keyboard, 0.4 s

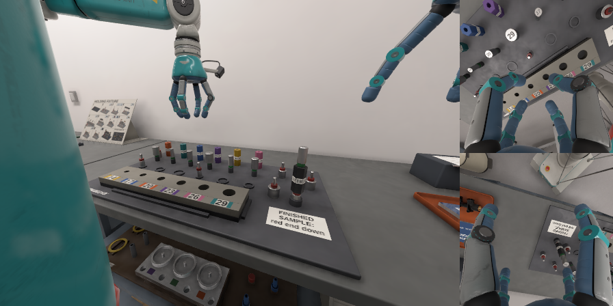R 231 -14 160, 0 100 0, -64 0 77, 126, tips 0 -73 123, 72 0 123, 0 72 123, -72 0 123. L -99 21 413, 0 100 -1, 98 0 -18, 48, tips 0 32 124, 29 0 124, 0 -29 124, -29 0 124. Base. Head 50 18. Camera 1080, 0 30 95, 100 0 0

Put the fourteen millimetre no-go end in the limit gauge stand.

L> d1 f37 w9 q11 x5
